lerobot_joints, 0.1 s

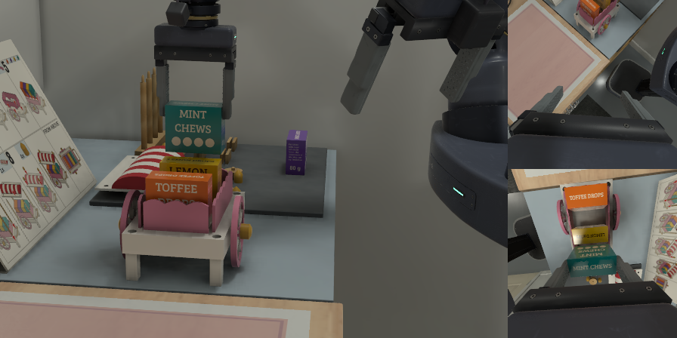R joints -19 50 4 73 -24 67 -46, 548 -39 205, 0 0 -100, 98 -19 0, 82. L joints 37 2 -3 97 12 74 -107, 356 404 314, 22 -41 -88, -88 -47 0, 110. Torso joints 565. Base. Camera 546 1111 444, -7 -96 -28, -100 7 2
{"right_j1.pos": -19.0, "right_j2.pos": 49.7, "right_j3.pos": 4.3, "right_j4.pos": 72.8, "right_j5.pos": -23.9, "right_j6.pos": 67.0, "right_j7.pos": -45.7, "right_grip.pos": 74, "left_j1.pos": 37.2, "left_j2.pos": 2.3, "left_j3.pos": -3.3, "left_j4.pos": 97.2, "left_j5.pos": 12.5, "left_j6.pos": 74.1, "left_j7.pos": -107.3, "left_grip.pos": 100, "t1.pos": 564.7, "forward.pos": 0.0, "left.pos": 0.0, "turn_left.pos": 0.0}

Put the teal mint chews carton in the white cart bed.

{"right_j1.pos": -18.5, "right_j2.pos": 50.9, "right_j3.pos": 4.0, "right_j4.pos": 74.0, "right_j5.pos": -24.3, "right_j6.pos": 64.5, "right_j7.pos": -45.4, "right_grip.pos": 65, "left_j1.pos": 37.2, "left_j2.pos": 2.4, "left_j3.pos": -3.3, "left_j4.pos": 97.2, "left_j5.pos": 12.5, "left_j6.pos": 74.1, "left_j7.pos": -107.3, "left_grip.pos": 100, "t1.pos": 564.6, "forward.pos": 0.1, "left.pos": 0.1, "turn_left.pos": 0.0}
